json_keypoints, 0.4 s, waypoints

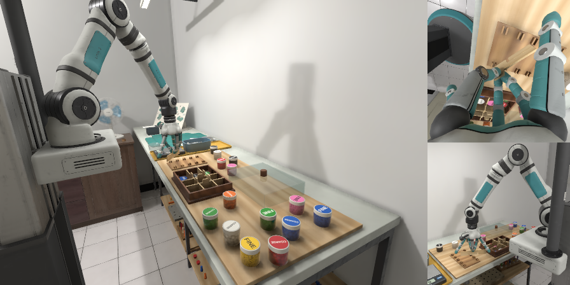R 430 252 965, 2 -1 -100, 78 -63 2, 0, tips 0 -7 146, 100 -33 140, 5 7 147, -6 7 147, -100 -32 140. Base. Camera 138 -745 1264, 45 85 -25, 88 -48 -4
{"arm": {"points": [427.6, 253.1, 1084.8, 422.2, 258.5, 964.6, 438.0, 245.6, 965.1], "thumb": [0.0, -6.9, 146.1], "index": [100.1, -32.7, 139.9], "middle": [4.9, 6.9, 147.2], "ring": [-6.2, 6.8, 147.5], "little": [-99.8, -32.5, 140.1]}, "base": [0.0, 0.0, 0.000]}

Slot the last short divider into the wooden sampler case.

{"arm": {"points": [441.4, 159.4, 1092.1, 437.4, 168.8, 971.3, 452.2, 137.4, 973.4], "thumb": [0.0, 15.3, 130.0], "index": [100.5, -32.8, 139.8], "middle": [-9.9, -13.9, 130.1], "ring": [7.8, -10.2, 131.5], "little": [-100.1, -32.5, 140.1]}}
